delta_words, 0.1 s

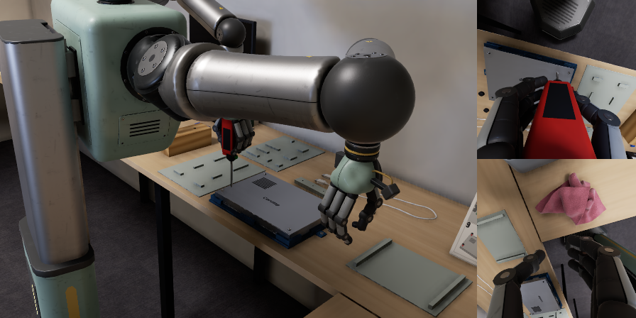R 223 500 786, 0 100 -1, -87 0 -50, 36, tips 0 -28 145, 23 26 146, 0 26 147, -23 26 147. L -5 553 1277, 2 100 -2, -78 3 62, 35, tips 0 28 144, 23 -23 146, 0 -25 146, -23 -21 146. Base. Camera 1532, 1 42 91, 100 -2 0

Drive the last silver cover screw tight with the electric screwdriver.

R right 0 tipaway 0 close 1t500500500i500500500m500500500r500500500 L left 23 down 6 away 25 tipaway 0 close 15t500460479i500521492m500523491r500520492
